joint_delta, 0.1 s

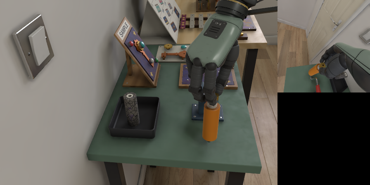R joints 6 12 100 29 -88 -47, 601 56 171, -1 0 -100, 69 73 0, 16, tips 19 39 148, 31 74 150, 8 75 149, -13 52 67. Torso joints 782. Base. Camera 688 538 530, 13 -80 -58, -99 -9 -10

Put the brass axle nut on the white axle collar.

R466457554396573686485t502515495i499493498m499493497r500500500 B500500500
